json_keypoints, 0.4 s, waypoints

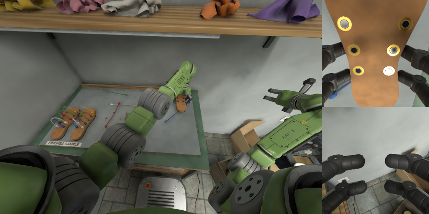R 521 -555 275, 74 -34 -58, -42 -91 0, 22, tips 19 -19 131, 18 19 130, -18 19 131, -18 -19 131. L 633 -108 86, -1 0 -100, -1 -100 0, 60, tips 18 36 141, 18 -41 146, -18 -37 139, -18 36 139. Base. Camera 111 2 669, 62 4 -79, 6 -100 0
{"right": {"points": [432.0, -514.7, 344.7, 529.8, -536.4, 275.5, 512.5, -574.2, 275.4], "thumb": [18.6, -18.8, 130.6], "index": [18.4, 18.8, 130.4], "middle": [-18.4, 18.6, 130.7], "ring": [-18.4, -18.8, 130.7]}, "left": {"points": [633.7, -107.5, 205.9, 632.8, -147.9, 86.0, 633.2, -67.5, 85.9], "thumb": [18.0, 35.7, 141.3], "index": [18.4, -40.7, 146.1], "middle": [-18.4, -37.5, 139.4], "ring": [-18.4, 35.8, 139.0]}, "base": [0.0, 0.0, 0.000]}

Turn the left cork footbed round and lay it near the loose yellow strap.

{"right": {"points": [430.8, -514.7, 345.2, 528.7, -536.4, 276.0, 511.3, -574.4, 275.9], "thumb": [18.7, -18.9, 130.7], "index": [18.4, 18.7, 130.5], "middle": [-18.4, 19.2, 130.4], "ring": [-18.4, -19.0, 130.4]}, "left": {"points": [473.2, -104.7, 192.8, 472.7, -137.3, 72.8, 473.1, -72.3, 72.8], "thumb": [17.9, 17.5, 136.6], "index": [18.4, -12.8, 140.5], "middle": [-18.4, -7.0, 129.3], "ring": [-18.4, 7.8, 129.4]}, "base": [0.1, 0.0, 0.000]}
